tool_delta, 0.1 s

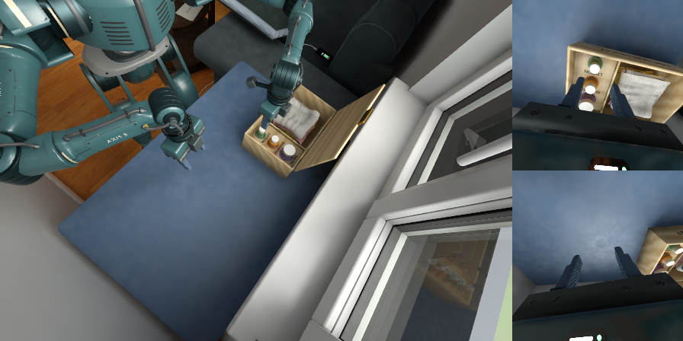R -70 640 257, 19 98 -10, 46 0 89, 61. L 159 671 415, 3 100 -2, 60 -1 80, 48. Base. Camera 1576, 16 93 33, 99 -17 0

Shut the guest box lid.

R500500500500500500500 L485513467500494500512 B500500500
